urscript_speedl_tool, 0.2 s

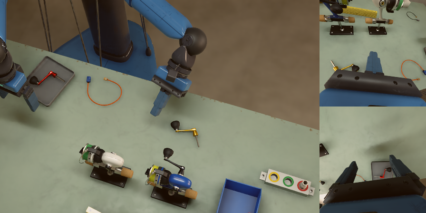R -438 1212 602, 3 99 -10, -89 7 44, 94. L -56 1255 579, -47 61 -64, -81 -3 58, 0. Camera 1343, -3 90 43, 100 4 0

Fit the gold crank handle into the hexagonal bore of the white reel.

speedl(in_tool([0.000, 0.001, 0.000, 0.00, 0.00, 0.00]), a=5) # right
rq_move(0) # right
speedl(in_tool([-0.075, -0.078, -0.019, 0.52, -0.25, -0.39]), a=5) # left
rq_move(157) # left
